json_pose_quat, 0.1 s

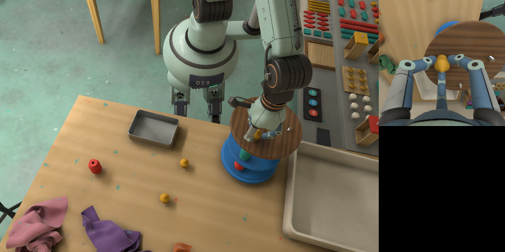R 462 54 283, 0 0 -100, -62 79 0, 27, tips 0 -21 146, 19 10 146, -19 11 146. Base. Camera 828 -226 962, -51 12 -85, 13 99 6
{"arm": {"position": [0.462, 0.054, 0.283], "rotation": [0.001, 0.326, -0.945, -0.002], "gripper": 0.027, "thumb": [0.000, -0.021, 0.146], "index": [0.019, 0.010, 0.146], "middle": [-0.019, 0.011, 0.146]}, "base": [0.000, 0.000, 0.000]}

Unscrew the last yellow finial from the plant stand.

{"arm": {"position": [0.462, 0.054, 0.284], "rotation": [0.001, 0.527, -0.850, -0.002], "gripper": 0.012, "thumb": [0.000, -0.013, 0.143], "index": [0.011, 0.004, 0.142], "middle": [-0.009, 0.006, 0.142]}}
